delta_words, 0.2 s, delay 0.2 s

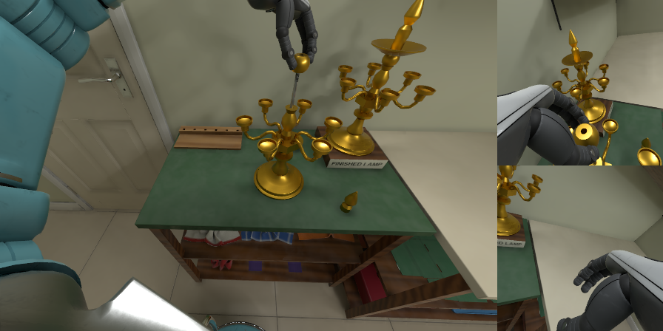R 452 194 100, -9 99 10, 76 0 65, 52, tips 15 13 124, 24 80 125, 6 80 125. L 101 117 405, 30 89 -34, -72 -3 -70, 31, tips 15 -23 124, 23 -69 125, 6 -69 125. Base. Camera 488, 0 72 69, 100 0 0

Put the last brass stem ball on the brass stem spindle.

R right 0 close 1t500500500i500500500m500500500 L down 24 tipaway 0 close 15t502480495i499510497m500509496 B500500500
